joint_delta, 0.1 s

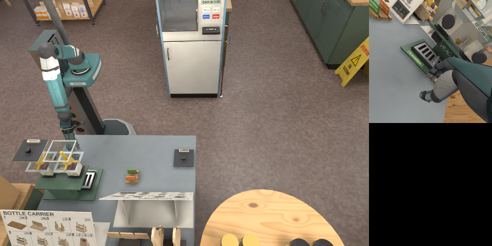R joints 84 46 112 -14 0, 134 -549 838, 0 0 -100, 11 -99 0, 40, tips 15 19 125, 24 74 126, 6 75 125. Torso joints 664. Base. Camera 893 -1352 2067, -7 64 -76, 100 4 -5

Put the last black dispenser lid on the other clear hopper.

R499500500500500500t500500500 B524500499
